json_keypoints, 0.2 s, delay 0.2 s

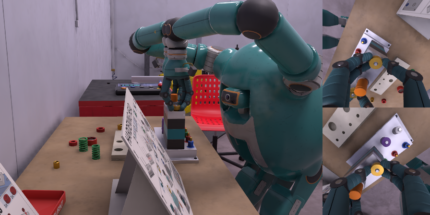R 364 -65 182, -1 -1 -100, -85 -53 1, 17, tips 0 -18 144, 12 16 146, -12 17 146. L 400 39 182, -1 0 -100, 99 17 0, 19, tips 0 19 145, 12 -16 146, -12 -18 146. Base. Camera 876 960 414, -41 -89 -22, -91 41 1
{"right": {"points": [365.4, -64.1, 302.4, 380.1, -54.9, 182.2, 348.7, -74.6, 182.6], "thumb": [0.0, -17.6, 144.0], "index": [11.5, 16.1, 145.7], "middle": [-11.5, 17.0, 145.9]}, "left": {"points": [401.1, 39.1, 302.1, 419.8, 42.6, 182.0, 381.2, 36.1, 182.2], "thumb": [0.0, 19.5, 144.8], "index": [11.5, -15.6, 145.8], "middle": [-11.5, -17.9, 145.9]}, "base": [0.0, 0.0, 0.000]}

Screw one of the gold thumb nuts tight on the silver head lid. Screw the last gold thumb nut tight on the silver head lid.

{"right": {"points": [364.6, -63.0, 303.4, 374.5, -60.8, 183.4, 354.2, -66.5, 183.5], "thumb": [0.0, 9.1, 130.0], "index": [11.5, -6.0, 136.4], "middle": [-11.5, -7.9, 134.9]}, "left": {"points": [401.4, 37.1, 302.1, 424.3, 41.3, 182.0, 377.2, 33.2, 182.2], "thumb": [0.0, 23.3, 144.8], "index": [11.5, -19.6, 146.0], "middle": [-11.5, -22.5, 145.9]}}
